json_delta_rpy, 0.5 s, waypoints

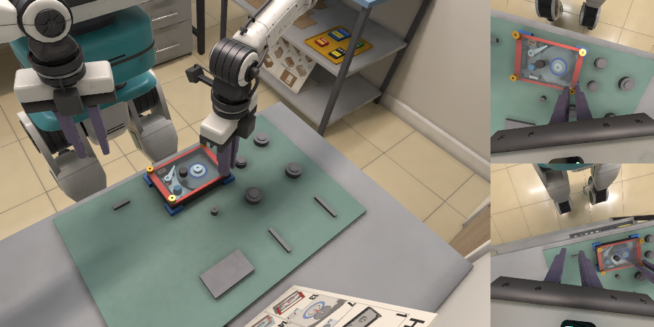R 300 -124 136, 0 0 -100, 41 91 0, 30. L 434 86 55, 0 0 -100, -33 94 0, 13. Base. Camera 767 -222 634, -42 46 -78, 66 75 9

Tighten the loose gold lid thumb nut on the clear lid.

{"right": {"position": {"x": 0.1, "y": 0.2, "z": 0.0}}, "left": {"rotation": {"roll": 0.0, "pitch": 0.0, "yaw": -12.0}, "grip": 0.00}, "base": {"forward": -0.2, "left": 0.0, "turn_left": 0.0}}
